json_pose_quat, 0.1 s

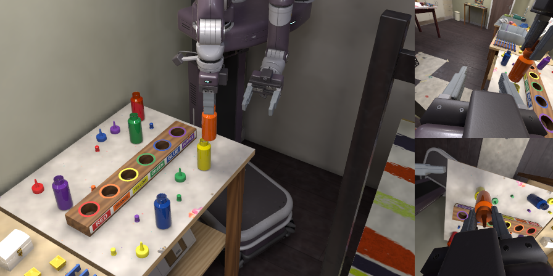R 297 -387 245, -1 0 -100, 72 -69 -1, 32. L 347 -249 209, 52 -81 -26, -84 -54 0, 68. Base. Camera 1171 -1065 997, -62 48 -62, 61 79 0
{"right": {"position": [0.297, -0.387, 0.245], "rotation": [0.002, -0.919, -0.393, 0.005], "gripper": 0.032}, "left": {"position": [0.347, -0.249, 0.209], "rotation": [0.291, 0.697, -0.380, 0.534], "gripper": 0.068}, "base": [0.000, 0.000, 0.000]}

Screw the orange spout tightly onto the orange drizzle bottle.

{"right": {"position": [0.317, -0.371, 0.252], "rotation": [0.004, -0.816, -0.579, 0.005], "gripper": 0.000}}
